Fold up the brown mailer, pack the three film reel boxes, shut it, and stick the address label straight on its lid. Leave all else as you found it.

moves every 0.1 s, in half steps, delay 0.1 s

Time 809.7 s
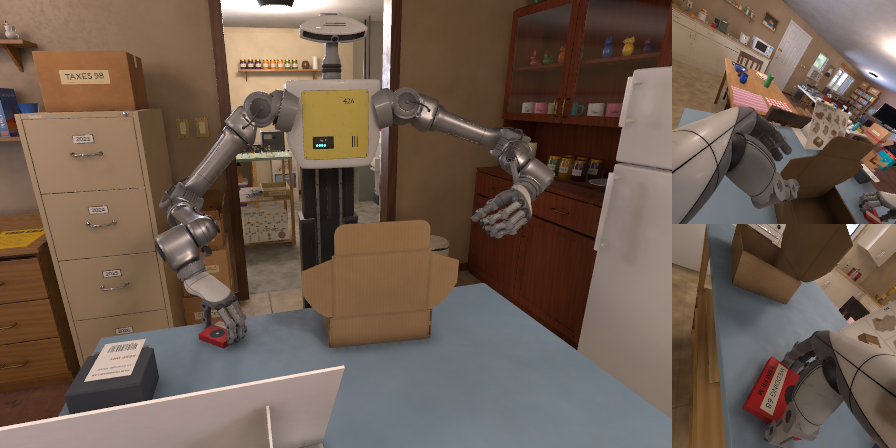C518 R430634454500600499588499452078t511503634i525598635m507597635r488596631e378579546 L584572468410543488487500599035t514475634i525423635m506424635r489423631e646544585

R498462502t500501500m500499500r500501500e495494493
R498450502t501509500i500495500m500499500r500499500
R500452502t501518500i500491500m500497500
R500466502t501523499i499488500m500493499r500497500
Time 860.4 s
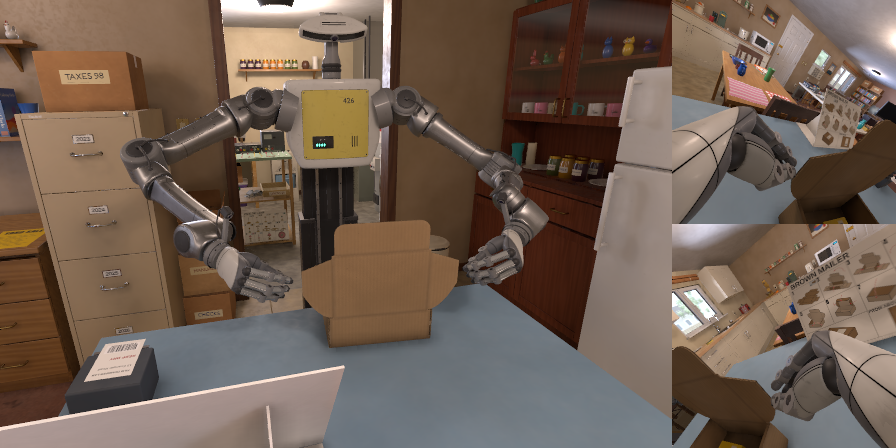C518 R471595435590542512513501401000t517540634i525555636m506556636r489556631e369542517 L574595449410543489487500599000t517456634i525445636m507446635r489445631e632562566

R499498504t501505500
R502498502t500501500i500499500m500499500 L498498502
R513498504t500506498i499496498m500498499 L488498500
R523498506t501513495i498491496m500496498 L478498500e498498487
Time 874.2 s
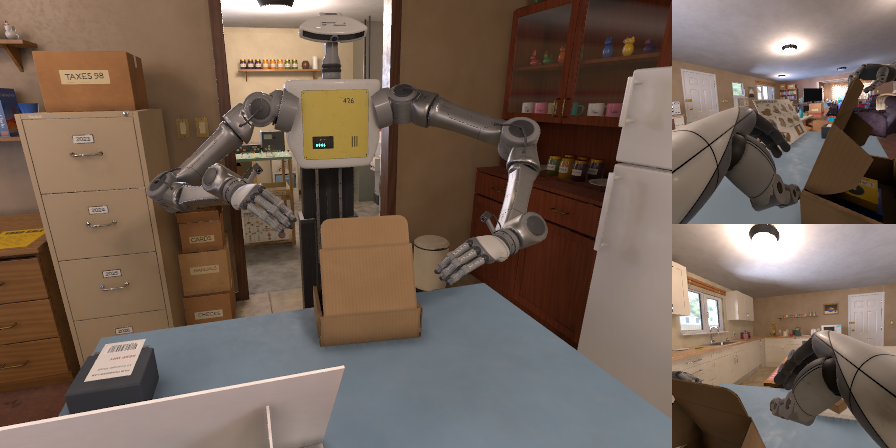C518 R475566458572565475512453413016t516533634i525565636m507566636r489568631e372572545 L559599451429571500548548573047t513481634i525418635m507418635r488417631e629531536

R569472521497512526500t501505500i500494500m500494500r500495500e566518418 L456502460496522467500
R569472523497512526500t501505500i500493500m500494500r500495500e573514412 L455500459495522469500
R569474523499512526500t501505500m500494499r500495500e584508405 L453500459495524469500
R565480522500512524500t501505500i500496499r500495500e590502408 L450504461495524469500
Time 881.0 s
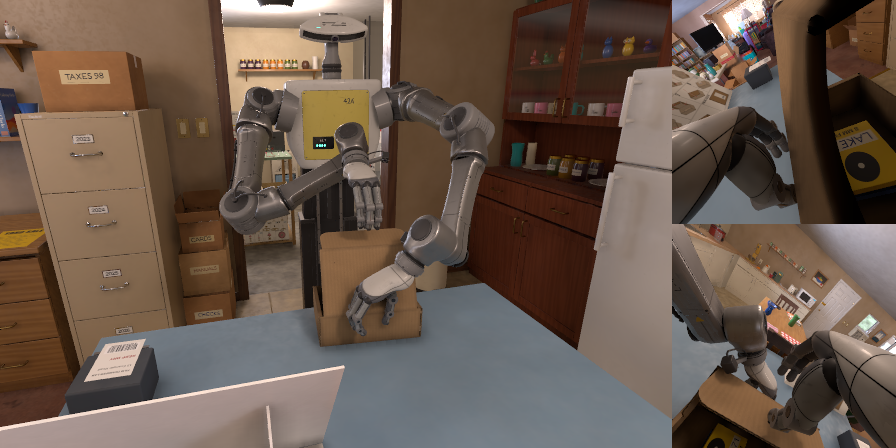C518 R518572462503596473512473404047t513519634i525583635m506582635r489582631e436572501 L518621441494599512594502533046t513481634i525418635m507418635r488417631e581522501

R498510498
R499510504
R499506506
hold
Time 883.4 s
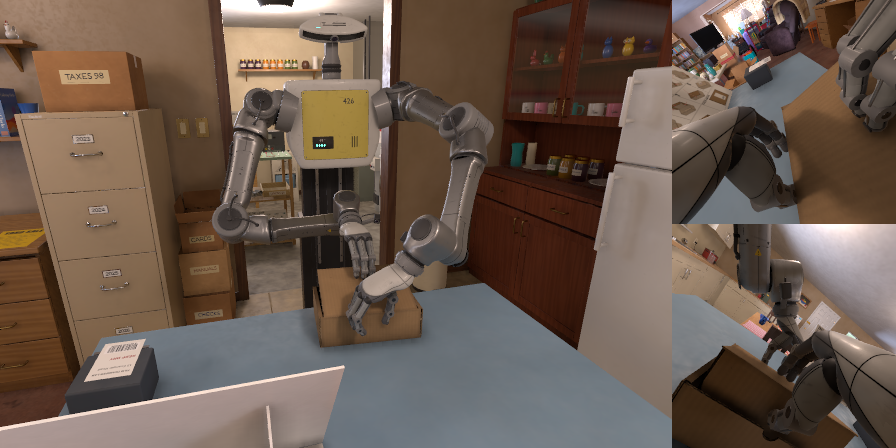C518 R516609475507588452511452413049t513518634i525583635m506582635r489583631e423588520 L518621441494599512595502533047t513481634i525418635m507418635r488417631e580522501

hold
Rt501505500
Rt501506499
R499502508504502501500
R497504516510502502500 Lt500499501
R496508522520500504500
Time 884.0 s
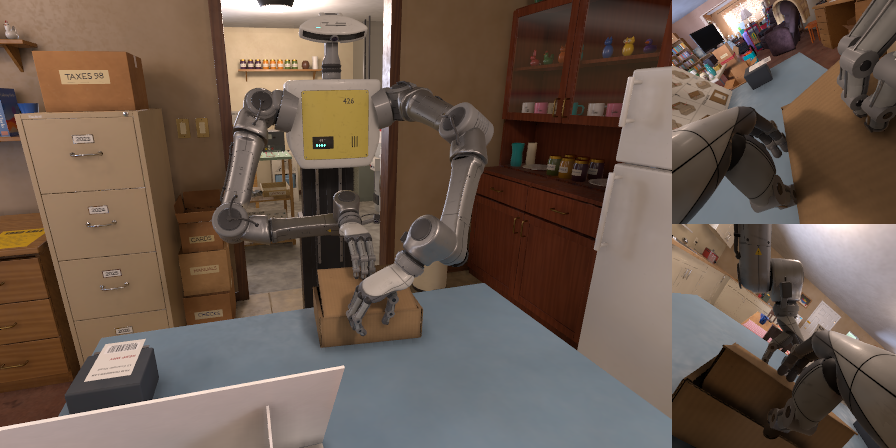C518 R516610476506589455511454412047t514520634i525583635m506583635r489583631e423589521 L518622441494599512595502533047t513481634i525418635m507418635r488417631e580522501

R496512524532500504500i500499500m500498500e506500499
R498520524538500505500t500499501i500498500
R498528522536500504500t499497501m500496499
R499526516524500504500t499496500m500495499
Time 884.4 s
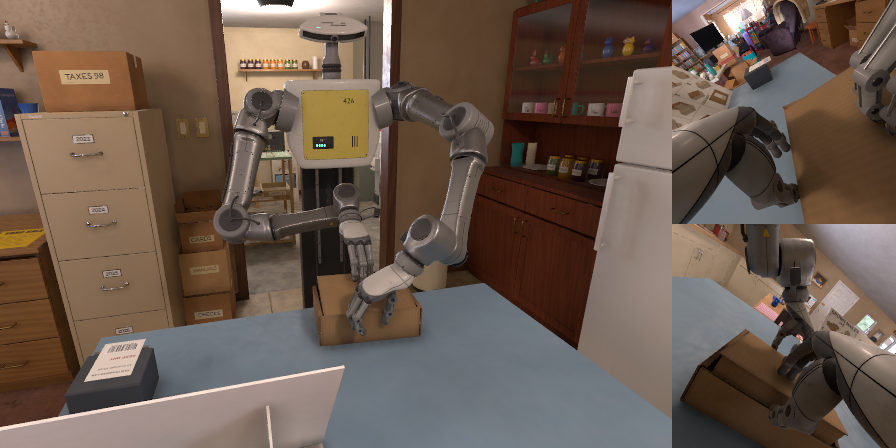C518 R515615482503598479512478403045t514522634i525582635m507584636r489583631e424590522 L518621441494599512594502533046t514480635i525418635m507418635r488417631e581522501

R499516508
R499508504502500500500t500499500
hold
hold
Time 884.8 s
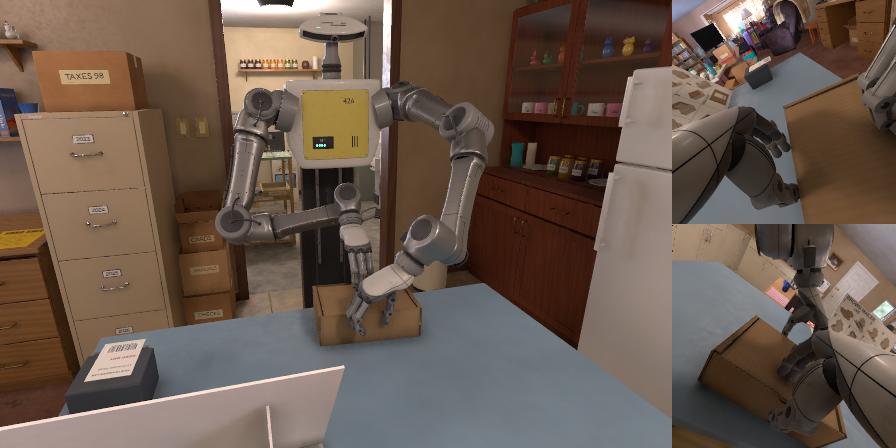C518 R515617483502598482513482402046t513519634i525582635m507582635r489583631e425590523 L518621441494599512594502533046t514480635i525418635m507418635r488417631e581522501

Re502508511
Re514530547
Re528550584
Rm500499501e539554600
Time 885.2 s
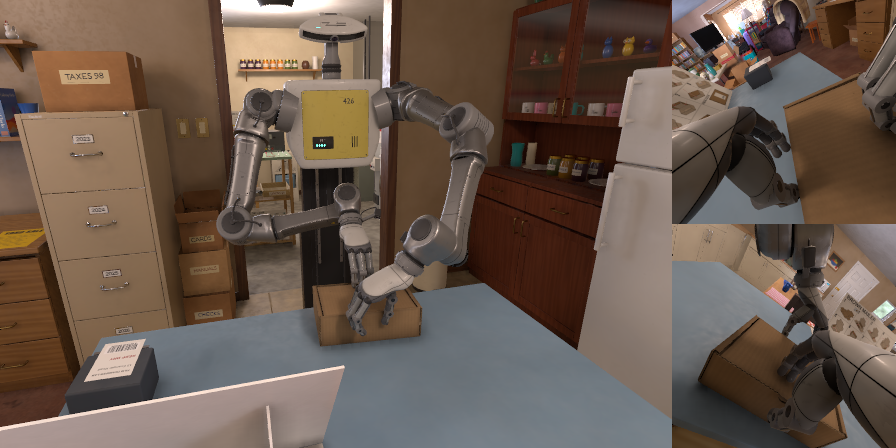C518 R515617483502598483513483402046t513520634i525582635m507581635r489583631e428596532 L518622441494599513594502533046t514480635i525418635m507418635r488417631e581522501

Re546548604
Rm500499501e555540603
Re562532605
R495488505496500499500t500503500i500497500m500497500r500497500e549520578 L500492498t501496499i500502500m500503500r500502500
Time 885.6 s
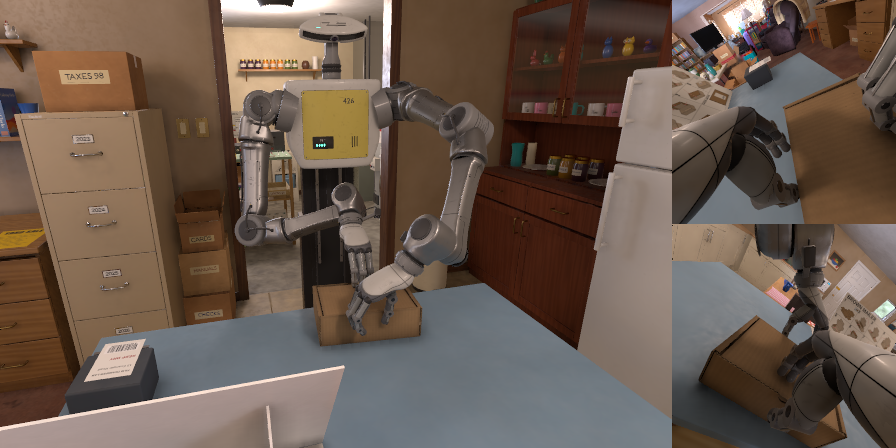C518 R515617483502599483513483402046t513520634i525582635m506581635r489583631e438604554 L518621441494599512594502533046t514480635i525418635m507418635r488417631e581522501

R487450514490500498500t501505500i500495500m500495500r500495500e520506534 L504474487t500497499i501500500m499500500r500505500
R469422517482502499500i500495500m500494500e486500508 L509456481496500499500t501492499i500503500m500502500r500504500
R434430515476502498500t501504500i500496500r500496500e443500512 L512448488492500497500t500499500i500502500m500502500r500501500
R406454514474500497500t500505499m500498499e406500528 L516448501491500496500t500499500i500501500m500501500r500501500
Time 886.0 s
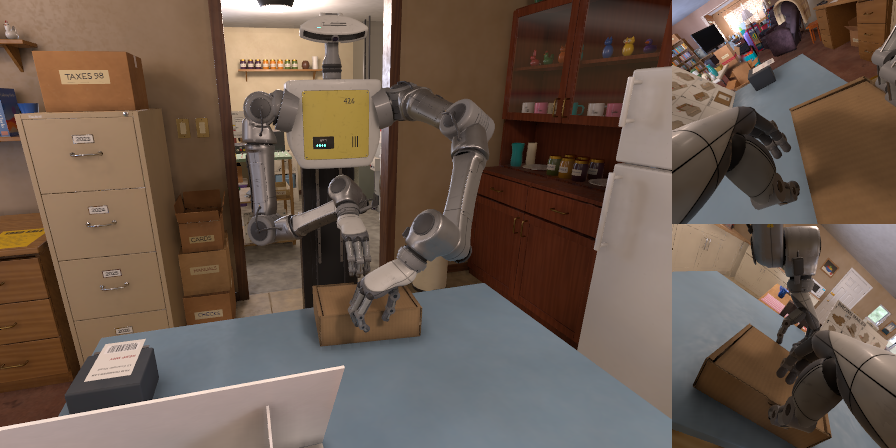C518 R511606485503597474512474404036t514524634i525577635m506576636r489578631e436605560 L520616438494599511594502533039t514475634i525420635m506420635r488421631e582517501

R390474513474500497500t500499500i500499500r500500501e383494540 L519446506489500496500t500492498i500505499m500503499
R386482510476500498500t500499500i500499500r500499500e374484546 L521446508489500496500t500501500i500502500m500501500
R389486508476500496500t500500501m500500501e371474550 L521448508491498496500t500496500i500503500m500502500
R389486504476500496500t500501500e370462554 L519458506492500497500t499506502i500499501m500500501
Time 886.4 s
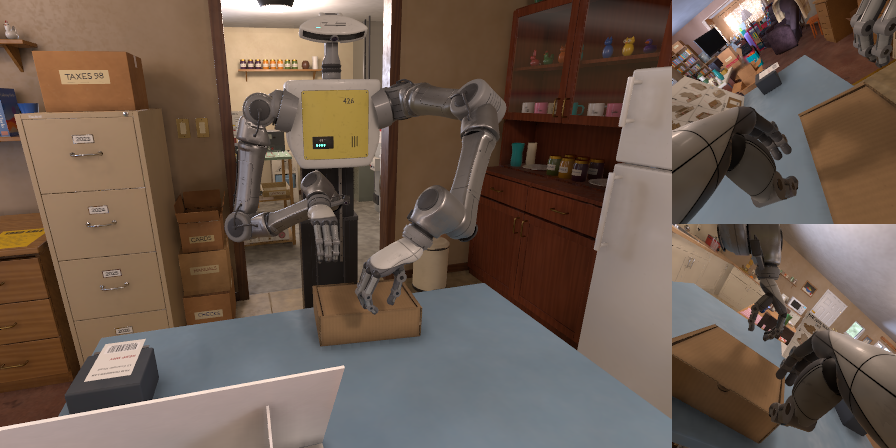C518 R486600486506590456511456411033t514525634i525575635m506575635r489576631e410603570 L524603438498600502594501533034t515473633i525423635m506422635r488422631e590505503

R388490500476500498500e374450555 L511476504494500499500t499504501
R388492492478500498500e381440552 L504492503498500500500
R390498478482500499500e391436541
R394504467484498497500e407436530
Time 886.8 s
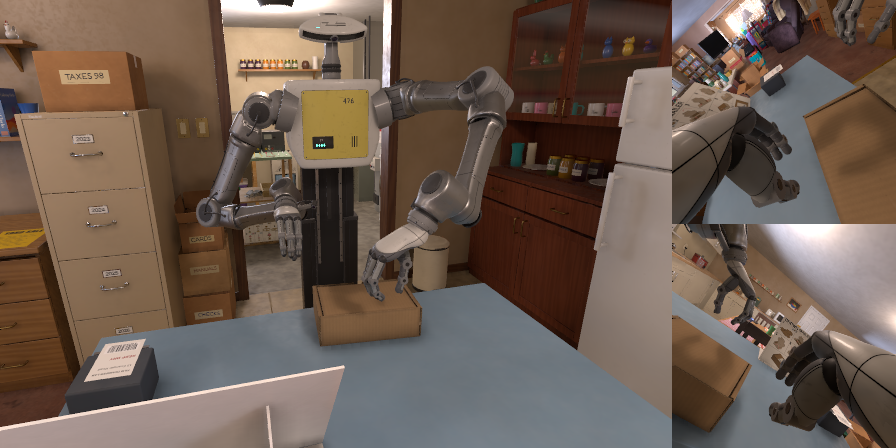C518 R466598485508583445511444418032t515526634i525575635m506575636r489575631e385591581 L526600438499600499594502533038t514476634i525423636m506422636r488422631e591502504

R398508459486498498500e421438522
R402510456490498498500e438446517
R403510454490498500500e454454516
R403510452490498500500e468466519
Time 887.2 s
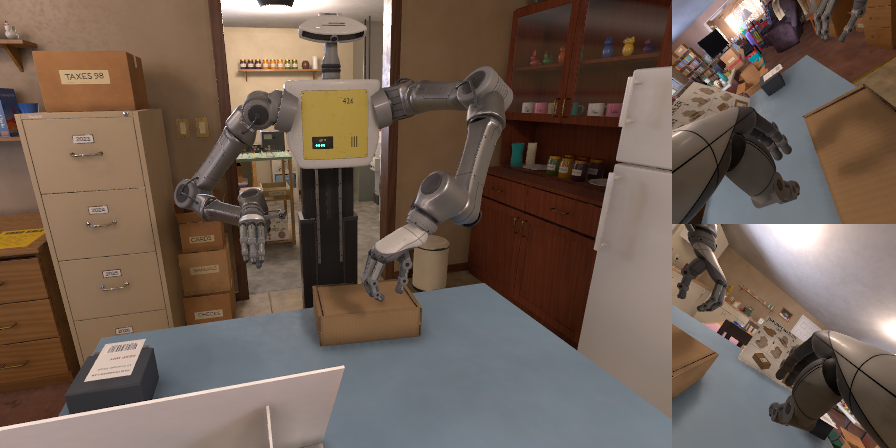C518 R444600475510578438512437423032t515526634i525575635m506575636r489575631e370579586 L526600438499600499594501533038t514477634i525423636m506422636r488422631e591502504

R403508452490498498500e484482521
R405508452490498498500e504500523
R405508452488498498500e526522523
R405508452488498498500e555550522
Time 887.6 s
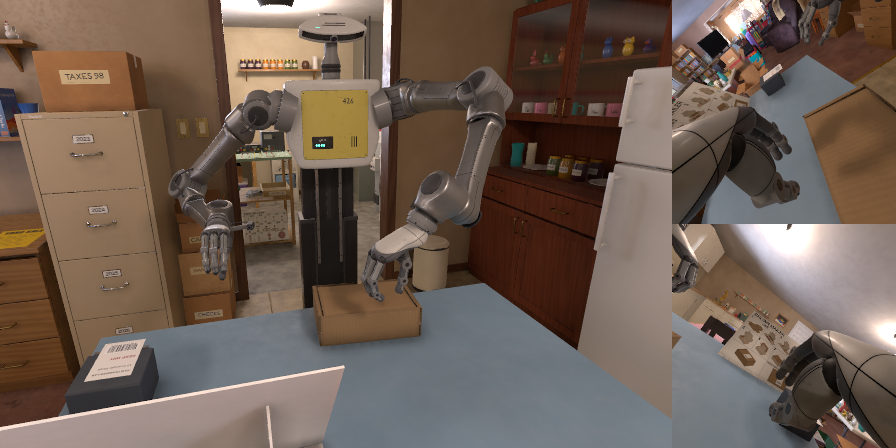C518 R421602463513572432513431429032t515526634i525575635m506575636r489575631e370577591 L525600438499600499594501533038t514477634i525423636m506422636r488422631e591502504

R403510452490498498500
R403512454492498499500
R405512454492498499500
R409514451490500498500
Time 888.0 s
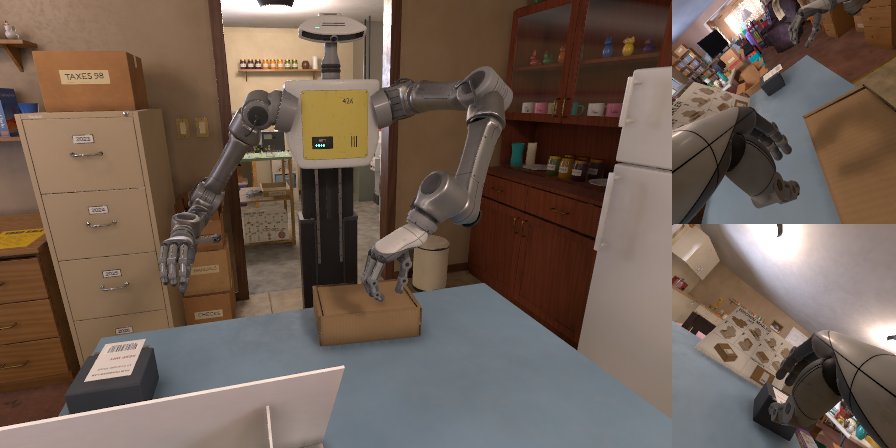C518 R400605452516568428513427433032t515526634i525575635m506575636r489575631e389593590 L526600438499600499594502533038t514477634i525423636m506422636r488422631e591502504

R419522441492500501500
R441534430494500501500
R475548422
R502550431
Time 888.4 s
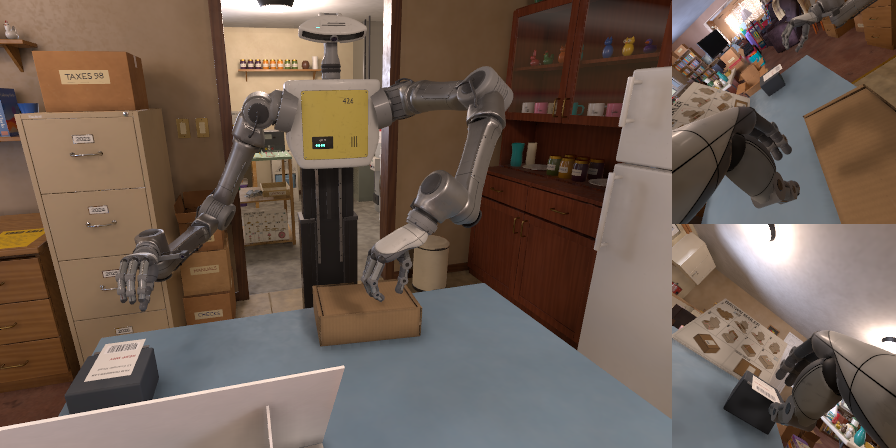C518 R387613438517564425513423437032t515526634i525575635m506575636r489575631e397598572 L525601438499600499594501533038t514477634i525423636m506422636r488422631e591502504

R511528461
hold
R501496504500500500500
hold
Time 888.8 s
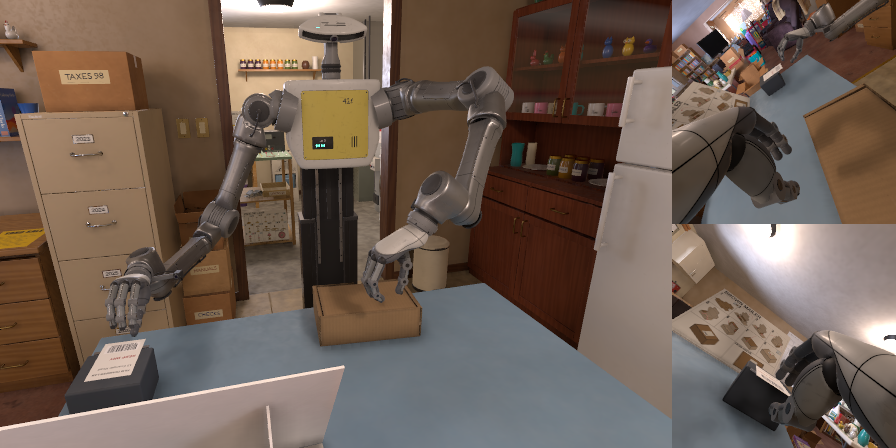C518 R388617433517564425513423437032t515526634i525575635m506575636r489575631e400599566 L526600438499600499594502533038t514477634i525423636m506422636r488422631e592502504

R502496502
hold
hold
L504500503
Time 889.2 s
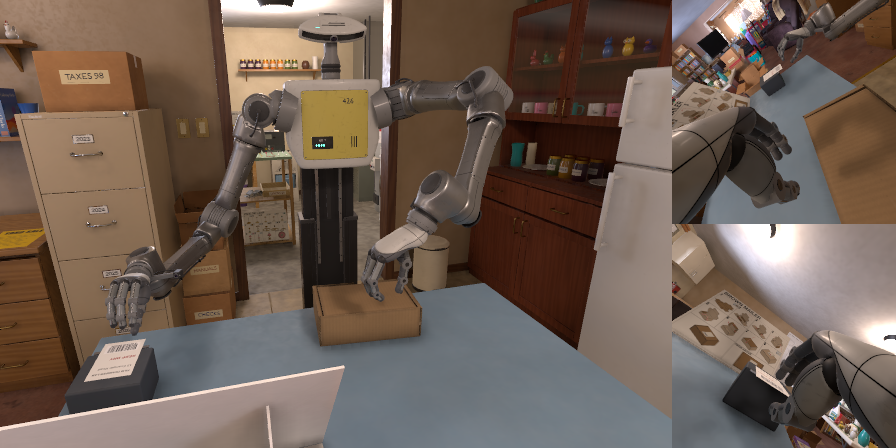C518 R388617432517564425513423437032t515526634i525575635m506575636r489575631e400599566 L526601438499600499594501533038t514477634i525423636m506422636r488422631e591502504

hold
hold
L502498500
hold
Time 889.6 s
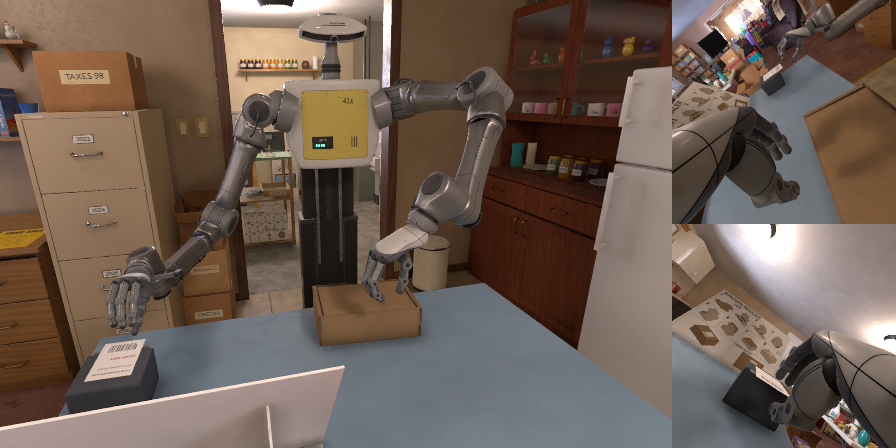C518 R388616433517564425513423437032t515526634i525575635m506575636r489575631e400599566 L526601438499600499594501533038t514477634i525423636m506422636r488422631e591503504

R502498500
R504502489 L501498504
R507506473498500500500
R511506461496500499500
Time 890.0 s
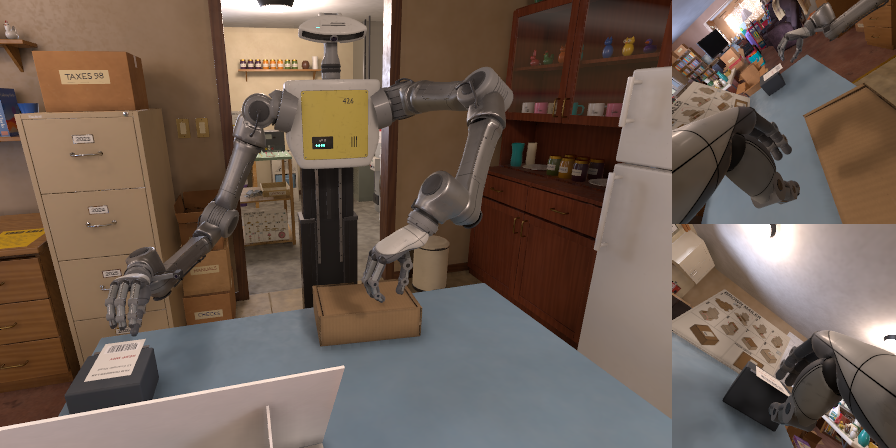C518 R389617431517564425513423437032t515526634i525575635m506575636r489575631e401599563 L526601438499600499594501533038t514477634i525423636m506422636r488422631e591503504

R512504457496500501500
R511502459
R511500461498500500500
R509498475
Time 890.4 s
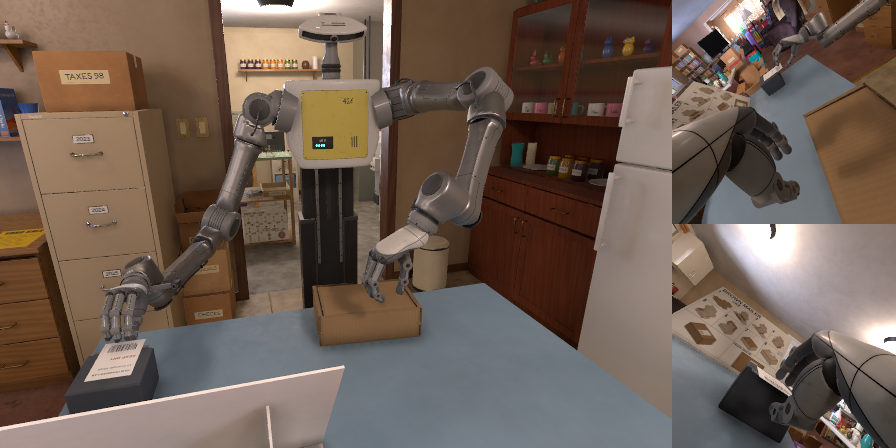C518 R391619421517562424513422439032t515526634i525575635m506575636r489575631e405598553 L526601438499600499594501533038t514477634i525423636m506422636r488422631e591502504

R504496491498502500500
hold
hold
hold
